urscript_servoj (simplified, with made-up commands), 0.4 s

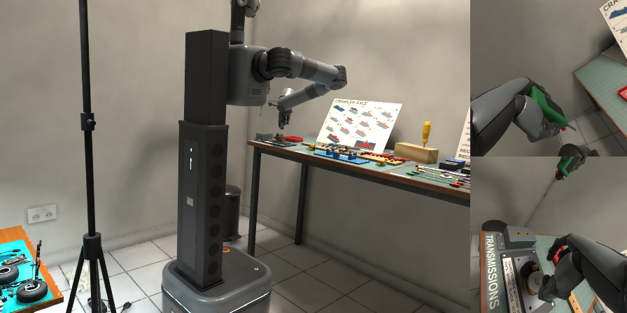R joints 77 36 -96 107 32 -46 73, 521 116 889, 5 5 -100, 75 66 7, 17, tips 17 22 108, 26 68 109, 6 44 75, -13 40 67. L joints 72 89 -70 79 -87 53 -166, 646 401 1072, 0 0 -100, -100 -8 0, 36, tips 16 -18 123, 26 -70 124, 6 -70 125, -16 -87 121. Torso joints 663. Base. Camera -980 -1182 1135, 65 73 -21, 75 -66 5
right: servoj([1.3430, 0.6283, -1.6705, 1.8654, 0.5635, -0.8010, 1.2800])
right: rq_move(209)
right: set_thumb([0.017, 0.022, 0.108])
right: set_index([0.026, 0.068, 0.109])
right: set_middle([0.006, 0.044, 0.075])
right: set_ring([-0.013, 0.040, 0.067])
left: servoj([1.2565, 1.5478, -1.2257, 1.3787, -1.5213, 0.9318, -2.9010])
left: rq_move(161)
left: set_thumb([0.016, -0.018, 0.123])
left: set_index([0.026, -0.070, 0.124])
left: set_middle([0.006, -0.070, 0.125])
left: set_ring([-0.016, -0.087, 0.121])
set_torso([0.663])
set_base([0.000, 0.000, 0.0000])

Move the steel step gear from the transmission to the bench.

right: servoj([1.2913, 0.6234, -1.6684, 1.8821, 0.4636, -0.9303, 1.4542])
right: rq_move(218)
right: set_thumb([0.017, 0.024, 0.108])
right: set_index([0.026, 0.067, 0.109])
left: servoj([1.2596, 1.5501, -1.2246, 1.3818, -1.5229, 0.9356, -2.8988])
left: rq_move(200)
left: set_thumb([0.022, -0.055, 0.111])
left: set_index([0.024, -0.046, 0.116])
left: set_middle([0.006, -0.055, 0.119])
set_base([0.000, 0.000, 0.0005])
